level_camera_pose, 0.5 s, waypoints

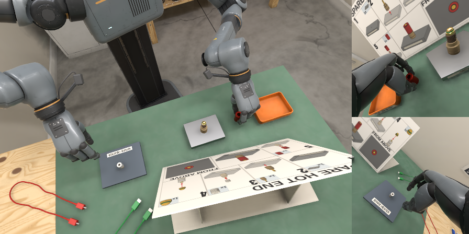R -297 505 175, 1 100 -5, 43 -5 -90, 20, tips 17 21 124, 26 71 125, 6 44 75, -13 40 67. L 147 630 316, 2 100 -5, -38 5 92, 10, tips 16 -28 123, 25 -64 125, 6 -45 64, -14 -43 57. Base. Camera 653, -10 88 46, 99 11 0
R426626294501600495543495410020t500500500i500500500m500500500r500500500 L537658329502600495462505592010t500500500i500500500m500500500r500500500 B500500500

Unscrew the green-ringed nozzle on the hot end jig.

Ri500499500 L536652329501600495467505594018t501504500i501495500m500500507r500503508
